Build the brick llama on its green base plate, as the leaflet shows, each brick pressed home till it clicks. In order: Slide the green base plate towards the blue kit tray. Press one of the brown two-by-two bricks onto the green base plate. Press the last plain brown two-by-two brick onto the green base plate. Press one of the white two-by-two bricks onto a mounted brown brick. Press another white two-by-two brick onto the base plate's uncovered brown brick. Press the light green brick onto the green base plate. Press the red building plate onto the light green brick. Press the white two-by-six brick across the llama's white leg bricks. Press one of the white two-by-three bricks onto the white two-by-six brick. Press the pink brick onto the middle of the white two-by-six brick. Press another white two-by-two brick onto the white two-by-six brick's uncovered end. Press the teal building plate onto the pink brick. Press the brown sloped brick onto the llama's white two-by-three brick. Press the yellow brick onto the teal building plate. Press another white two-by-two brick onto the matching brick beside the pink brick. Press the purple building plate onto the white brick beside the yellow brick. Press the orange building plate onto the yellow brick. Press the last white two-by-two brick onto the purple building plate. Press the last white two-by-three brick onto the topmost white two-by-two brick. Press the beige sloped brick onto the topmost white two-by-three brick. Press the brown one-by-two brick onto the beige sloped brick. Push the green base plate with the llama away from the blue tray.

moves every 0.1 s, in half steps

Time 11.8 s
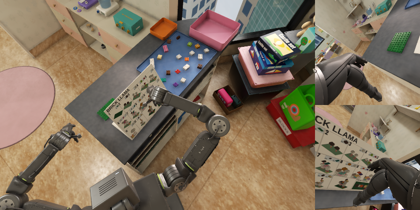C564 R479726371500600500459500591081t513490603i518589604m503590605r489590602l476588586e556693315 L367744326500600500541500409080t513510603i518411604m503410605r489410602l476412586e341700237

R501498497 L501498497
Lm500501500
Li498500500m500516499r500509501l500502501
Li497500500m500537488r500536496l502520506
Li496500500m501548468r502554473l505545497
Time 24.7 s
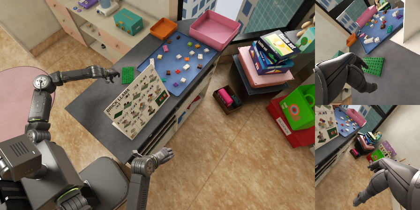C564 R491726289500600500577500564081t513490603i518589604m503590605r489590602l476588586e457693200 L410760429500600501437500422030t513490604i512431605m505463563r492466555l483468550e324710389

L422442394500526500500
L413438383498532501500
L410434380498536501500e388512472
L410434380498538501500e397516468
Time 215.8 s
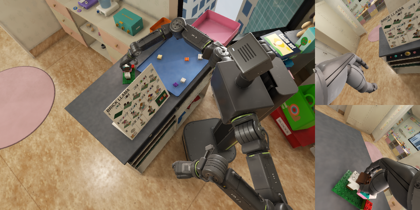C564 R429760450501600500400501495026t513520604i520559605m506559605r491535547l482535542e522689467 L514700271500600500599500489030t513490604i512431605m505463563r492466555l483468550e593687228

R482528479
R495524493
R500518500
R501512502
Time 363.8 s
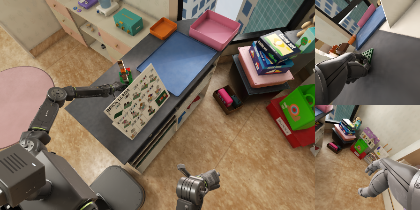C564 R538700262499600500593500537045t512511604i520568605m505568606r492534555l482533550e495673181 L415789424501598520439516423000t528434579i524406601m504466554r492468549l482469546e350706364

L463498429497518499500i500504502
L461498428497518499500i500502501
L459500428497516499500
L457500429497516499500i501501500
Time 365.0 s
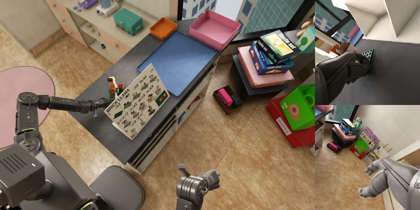C564 R537700262500600500593500537045t512511604i520568605m505568606r492534555l482533550e495673181 L393789390507598517421516440000t528434579i524408602m504466554r492468549l482469546e315703355

L446502438496512502500
L444502439498512501500
L440502441498512501500
L441502443498514501500
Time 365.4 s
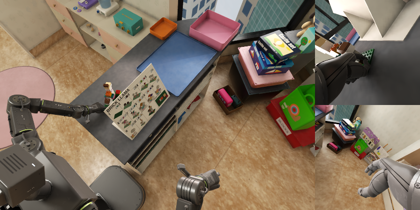C564 R538700262500600500593500537045t512511604i520568605m505568606r492534555l482533550e495673181 L384788380508598516417516446000t528434579i524408602m504466554r492468549l482469546e306700350

L442502446498514501500
L446502454498512501500
L451502462498510501500i499503501
L460502472498510501500
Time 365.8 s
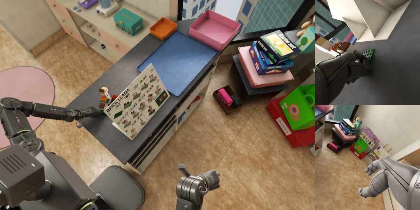C564 R537700262500600500593500537045t512511604i520568605m505568606r492534555l482533550e495673181 L376788372509598515414515452000t528434579i524408602m504466554r492468549l482469546e299697345

L471502478
L479502485
L488502492498502501500
Li501503501
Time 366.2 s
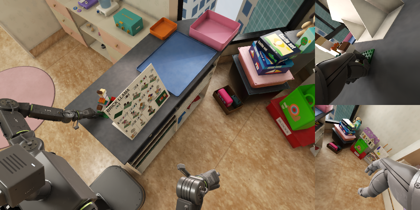C564 R538700262500600500593500537045t512511604i520568605m505568606r492534555l482533550e495673182 L373789370509599514413515454000t528434579i523407602m504466554r492468549l482469546e297696343

L497502497
hold
Li501504501
hold
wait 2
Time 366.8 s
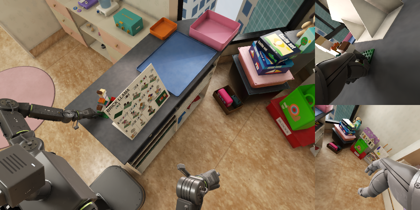C564 R537700262500600500593500537045t512511604i520568605m505568606r492534555l482533550e495673182 L373789370509599514413515454000t528434579i524407601m504466554r492468549l482469546e297696342

L499494498
L497486497
L487474490500502500500i500504501
L473468488500504500500i500503501
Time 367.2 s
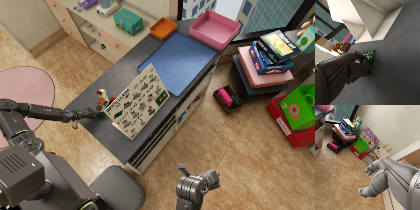C564 R538700262500600500593500537045t512511604i520568605m505568606r492534555l482533550e495673182 L372787369509599514412514454000t528434579i525410602m504466554r492468549l482469546e295695341

L450466495498510501500i500499500
L429472511496514502500i500497499
L419480545494520502500
L425486575493522503500
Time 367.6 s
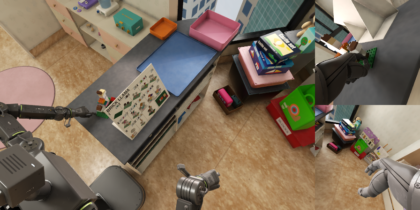C564 R537700262500600500593500537045t512511604i520568605m505568606r492534555l482533550e495673182 L362782371509599511409513460000t528434579i524409602m504466554r492468549l482469546e290688335

L451494605492524501500i500499500
L483502623492524501500
L512512630494524502500
L526518628495520504500
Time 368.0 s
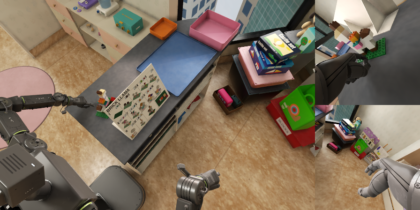C564 R538700262500600500593500537045t512511604i520568605m505568606r492534555l482533550e495673182 L357782390510599505404511474000t528434579i524408602m504466554r492468549l482469546e296691342

L536522611497514503500
L542526589
L545526559
L542524537
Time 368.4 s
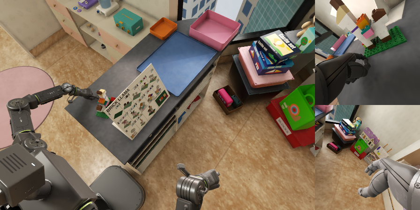C564 R537700262500600500593500537045t512511604i520568605m505568606r492534555l482533550e495673181 L363787407509600502402509480000t528434579i524408602m504466554r492468549l482469546e306707348

L534516518503500501500
L524508505
hold
L506500498
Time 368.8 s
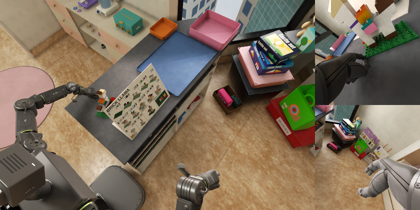C564 R537700262500600500593500537045t512511604i520568605m505568606r492534555l482533550e495673181 L368789409508600503402509480000t528434579i524408602m504466554r492468549l482469546e309711350

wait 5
L499498498
hold
hold
L507498495
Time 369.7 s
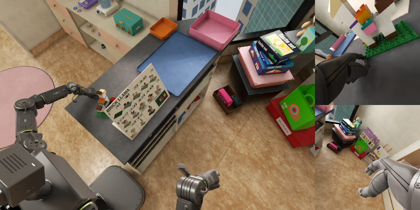C564 R537700262500600500593500537045t512511604i520568605m505568606r492534555l482533550e495673181 L368789409508600503402509480000t528434579i524408602m504466554r492468549l482469546e309711350

L515498494
L523498492
L527498493
L532498493
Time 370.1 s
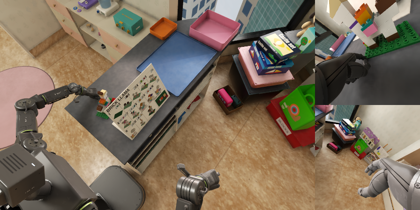C564 R537700262500600500593500537045t512511604i520568605m505568606r492534555l482533550e495673181 L372789408508600503402509480000t528434579i524408602m504466554r492468549l482469546e310711350

L534498492i500499500
L535498491
L534498492
L531498491
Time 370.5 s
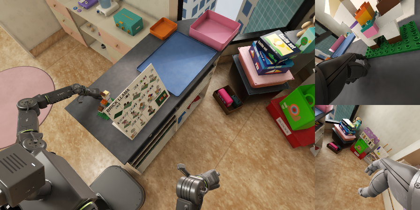C564 R537700262500600500593500537045t512511604i520568605m505568606r492534555l482533550e495673181 L378789407508600503402509480000t528434579i524408602m504466554r492468549l482469546e312712351

L525498494i500499499
L519498494
L512498497
hold
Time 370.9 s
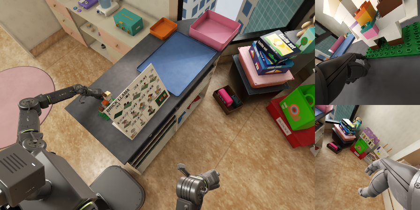C564 R537700262500600500593500537045t512511604i520568605m505568606r492534555l482533550e495673181 L381789406508600503402509480000t528434579i524408602m504466554r492468549l482469546e313712352

hold
hold
L491496499
L484492503
L475482502i500500501
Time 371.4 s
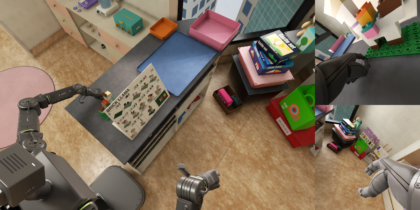C564 R537700262500600500593500537045t512511604i520568605m505568606r492534555l482533550e495673181 L380788407508600503402509480000t528434579i524407601m504466554r492468549l482469546e313712352

L466470501
L450446500499500503500
L432422498497500503500i500501500
L425398493498500505500i500500499
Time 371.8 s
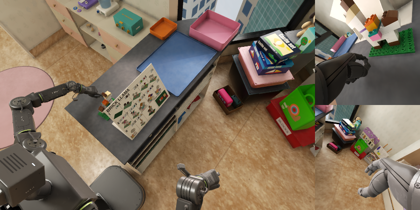C564 R537700262500600500593500537045t512511604i520568605m505568606r492534555l482533550e495673181 L371779407507600503402507480000t528434579i524408602m504466554r492468549l482469546e307706350

L428384483496502506500
L437376475497502508500i501500500
L445372467497500508500
L452372464496500506500i500501500
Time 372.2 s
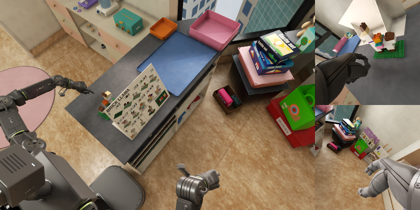C564 R537700262500600500593500537045t512511604i520568605m505568606r492534555l482533550e495673181 L360758403503600502402503480000t528434579i525407602m504466554r492468549l482469546e298692344

L457378464496500506500
L466402471
L475430478
L487460486
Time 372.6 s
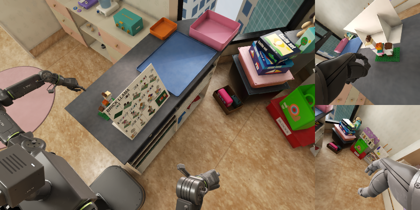C564 R537700262500600500593500537045t512511604i520568605m505568606r492534555l482533550e495673182 L355743398501600501402501480000t528434579i524408602m504466554r492468549l482469546e292681337

hold
hold
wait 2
Lt500502502i500500501
Lt499513514i498500501m500501510r500502504l500500501
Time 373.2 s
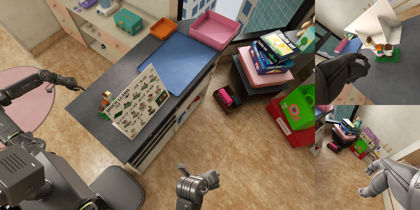C564 R537700262500600500593500537045t512511604i520568605m505568606r492534555l482533550e495673182 L355741398501600500402501480000t528435580i524408602m504466554r492468549l482469546e291680336

Lt495536525i496502502m500492534r500503520l502504510
Lt490564523i494503502m499465548r498478548l500495534
Lt488559513m499445540r498448549l496466544
Lt489546500m499451519r498445532l494441529
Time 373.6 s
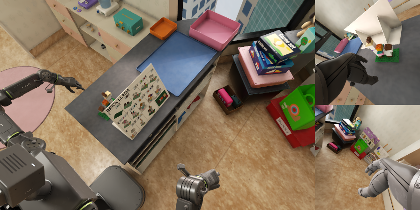C564 R537700262500600500593500537045t512511604i520568605m505568606r492534555l482533550e495673182 L355742398501600500402501480051t520488607i519410604m504439602r490454595l481466579e291680336

Lr500462508l497451510
Lm500490499r500483498
Lm500496500r500490498l499491496
Ll499495497
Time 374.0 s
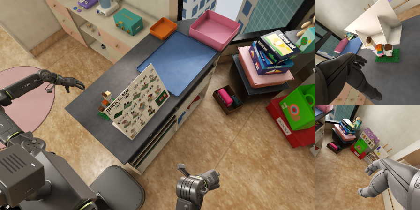C564 R537700262500600500593500537045t512511604i520568605m505568606r492534555l482533550e495673182 L355741398501600500402501480080t513510603i518411604m503411605r490413602l478417588e291680336

hold
Lr500499500
hold
hold
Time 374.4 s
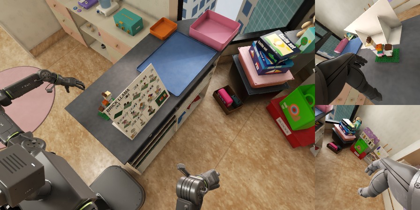C564 R537700262500600500593500537045t512511604i520568605m505568606r492534555l482533550e495673182 L355741398501600500402501480080t513511603i518411604m503410605r490410602l477415587e291680336

hold
hold
hold
hold
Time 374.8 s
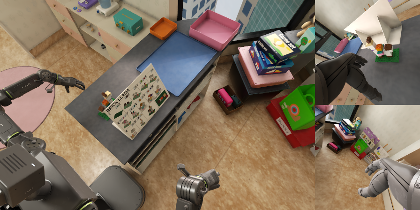C564 R537700262500600500593500537045t512511604i520568605m505568606r492534555l482533550e495673182 L355741398501600500402501480080t513511603i518411604m503410605r490410602l477415587e291680336

hold
hold
hold
hold
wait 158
done
